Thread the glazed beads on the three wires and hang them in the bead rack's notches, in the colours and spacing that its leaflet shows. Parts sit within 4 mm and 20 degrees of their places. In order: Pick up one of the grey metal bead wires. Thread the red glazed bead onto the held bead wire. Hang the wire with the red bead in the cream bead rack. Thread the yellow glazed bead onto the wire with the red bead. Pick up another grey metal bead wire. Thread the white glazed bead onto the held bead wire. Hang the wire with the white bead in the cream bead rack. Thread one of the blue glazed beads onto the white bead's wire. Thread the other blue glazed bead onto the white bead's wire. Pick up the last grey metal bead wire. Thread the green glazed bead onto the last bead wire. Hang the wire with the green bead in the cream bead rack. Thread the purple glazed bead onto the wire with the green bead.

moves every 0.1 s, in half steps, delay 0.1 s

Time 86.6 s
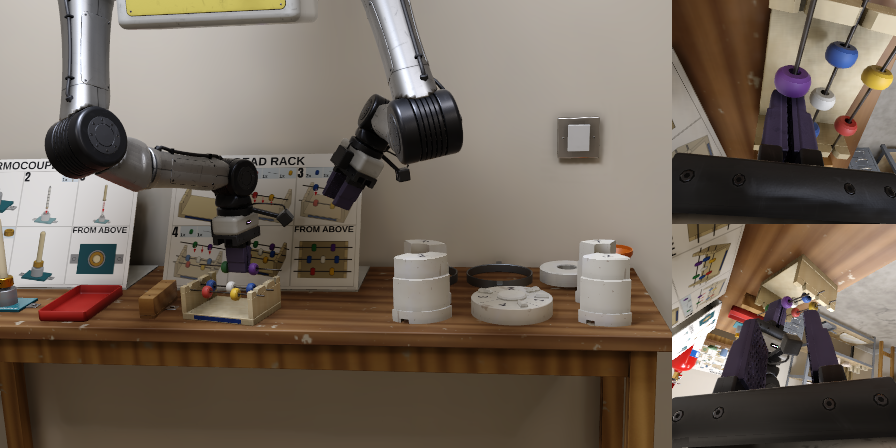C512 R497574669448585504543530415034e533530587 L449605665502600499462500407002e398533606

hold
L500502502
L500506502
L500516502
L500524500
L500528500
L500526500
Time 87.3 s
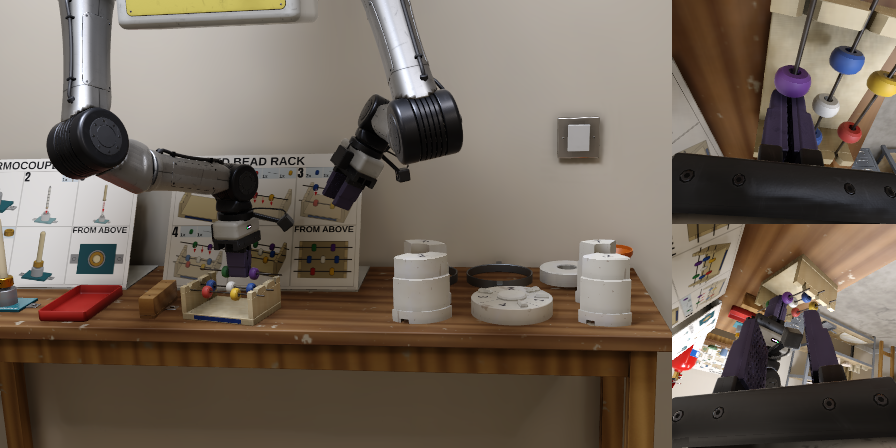C512 R497574669448585504543531415034e533530587 L449609665501600499462500407002e398534608

L500518500
L500510500500500500512
L500504500
hold
hold
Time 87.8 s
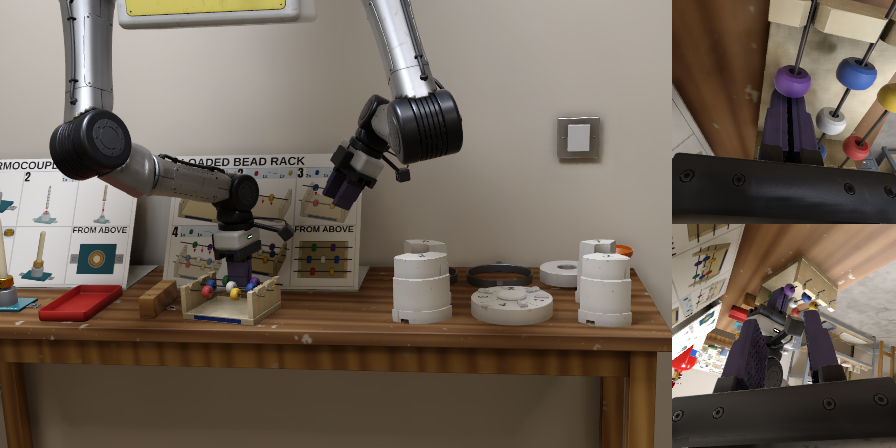C512 R496574669448585504543531415034e533530587 L449612665502600499462500407002e399535609

hold
hold
R502500500500500500540 L500498500
R502500500500500500540 L500486500e491498497
R500500500500500500540 L500466500
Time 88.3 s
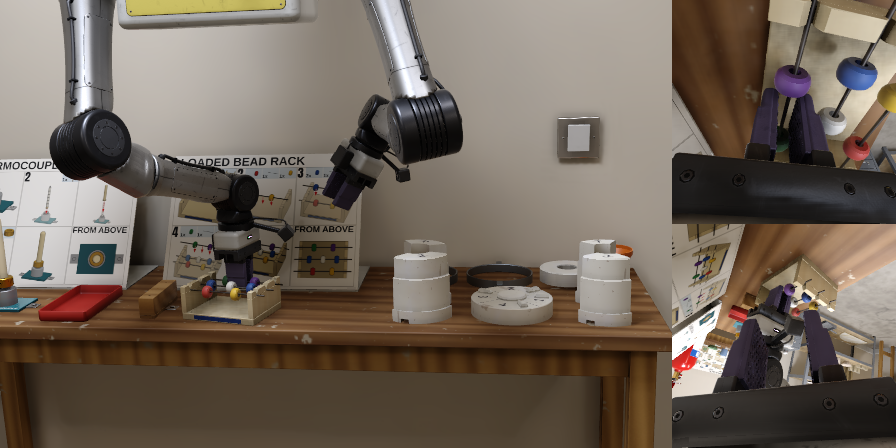C512 R497574669448585504543531415034e533530587 L449612665501600499462500407014e399535609

R498500500500500500540 L500434500
R500500500500500500540 L498408500500502500540
R500500500500500500540 L486392500500510500540e478488477
L466394505500522500540
L433414510500544502540
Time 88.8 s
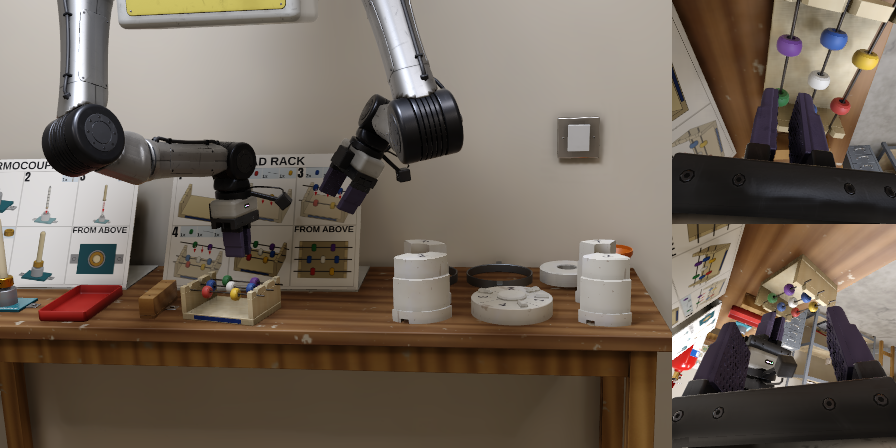C512 R497574669448585504543530415072e533530587 L448594665502600499460500408014e396532604

L405438512500564502540
L383466515502574502540e349494545
L377486516502576502540e336480555
L389496515500566502540
L411498511498550500540
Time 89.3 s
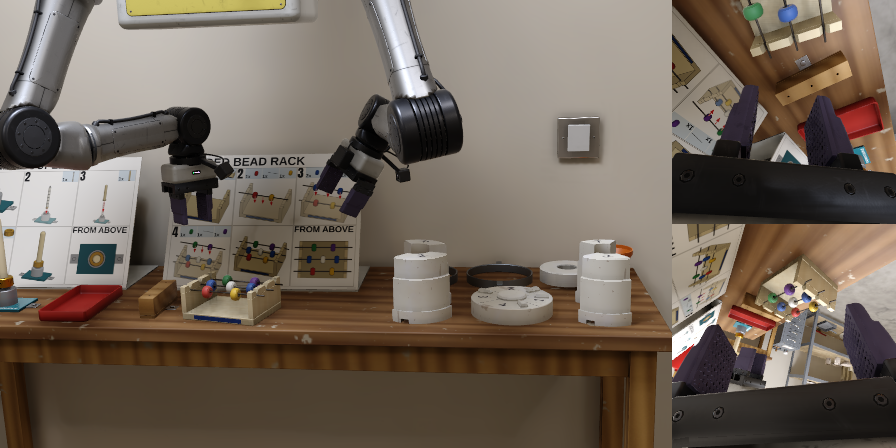C512 R496574669448585504543531415094e533530587 L425580669501600500419501442047e366530612

L441500509500532500538
L462502506500516500500
R502500500 L484502502
hold
L500500500
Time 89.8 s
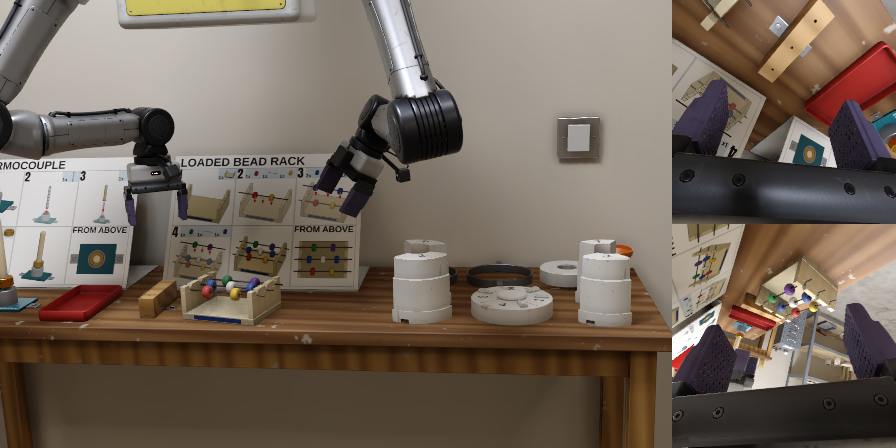C512 R497574669448585504543531415094e533530587 L410580671500600500406500465092e349524618

hold
hold
hold
hold
hold
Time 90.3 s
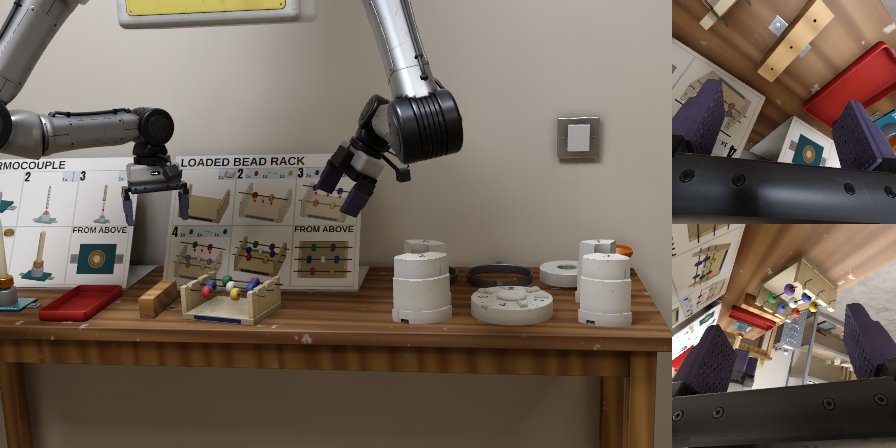C512 R497574669448585504543531415094e533530587 L410580671500600500406500465094e349524618

hold
hold
hold
hold
hold
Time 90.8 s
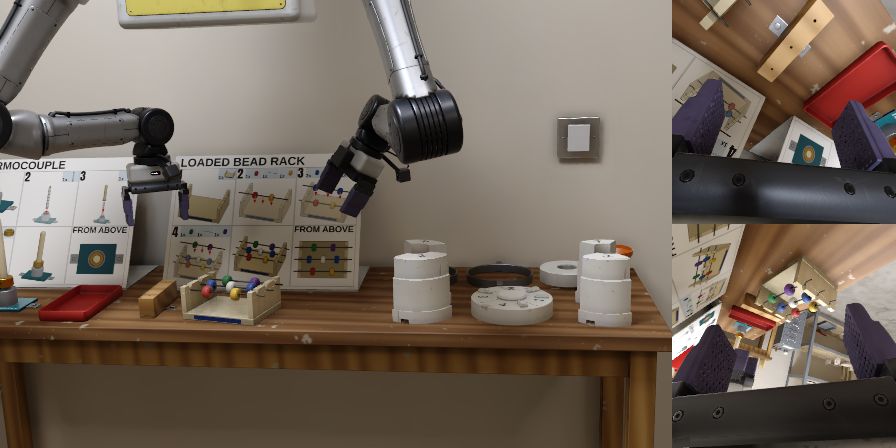C512 R497574669448585504543531415094e533530587 L410580671500600500406500465094e349524618

done
